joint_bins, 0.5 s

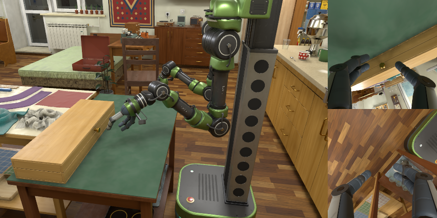R joints 26 -10 124 -14 -77 -159, 400 -405 709, 0 0 -100, -67 74 -1, 50, tips 0 -34 146, 12 32 147, -12 33 147. L joints 25 -9 140 -10 -63 -139, 486 391 869, 62 0 -79, 45 82 36, 57, tips 0 37 145, 12 -37 147, -12 -36 146. Torso joints 458. Base. Camera 172 1264 1371, 12 -90 -42, -99 -14 1

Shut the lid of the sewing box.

128 128 128 128 128 128 101 128 128 128 128 128 128 128 128 128 130 161 123 121 63 99 118 128 128 128 128 128 128 128 127 128 128 128 128 128
